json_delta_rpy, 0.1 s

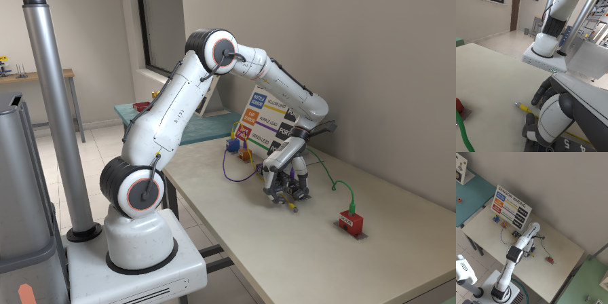R 503 28 12, -1 -30 -95, -100 6 -1, 11, tips 24 43 155, 25 90 157, 9 61 106, -14 57 94, -30 55 85. Base. Camera -37 -744 529, 38 85 -35, 90 -43 -4

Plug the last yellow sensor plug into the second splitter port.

{"arm": {"position": {"x": -0.6, "y": -1.8, "z": -4.8}}}
